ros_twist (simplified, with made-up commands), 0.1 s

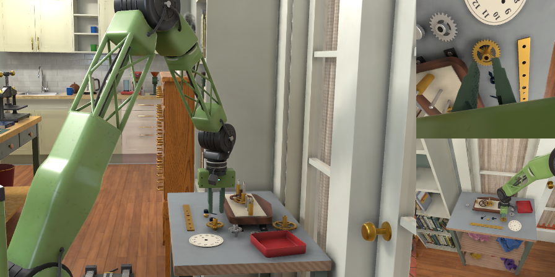R 699 69 53, 0 0 -100, -77 64 0, 23. Base. Camera -353 -889 526, 72 68 -16, 69 -72 1

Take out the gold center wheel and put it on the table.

twist: {linear: {x: 0.135, y: 0.020, z: 0.185}, angular: {x: 0.00, y: 0.00, z: 0.00}}
gripper: {position: 0.023}
cmd_vel: {linear: {x: 0.000, y: 0.000}, angular: {z: 0.00}}
